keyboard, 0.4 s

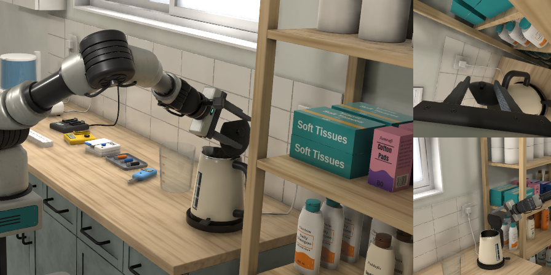R 123 491 1816, 68 48 56, -28 87 -41, 70. Camera 785, 2 27 96, 100 -6 0

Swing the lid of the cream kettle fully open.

> a24 r18 s21
